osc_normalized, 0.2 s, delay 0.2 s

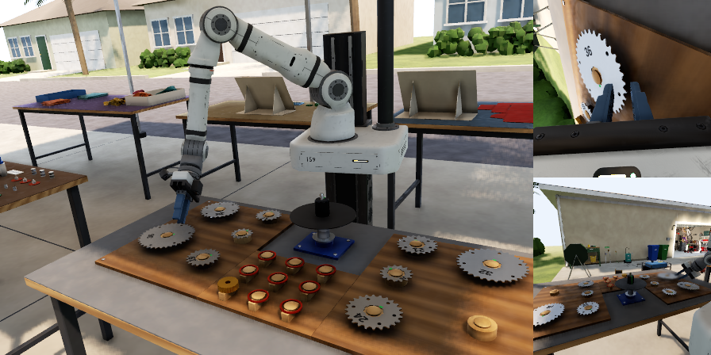R 506 -329 33, 73 11 -67, -67 -9 -74, 22. Base. Camera 1446 383 514, -86 -40 -32, -39 92 -9

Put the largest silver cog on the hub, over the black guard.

[0.035, 0.002, -0.003, 0.000, 0.000, 0.000, 0.60, 0.000, 0.000, 0.000]
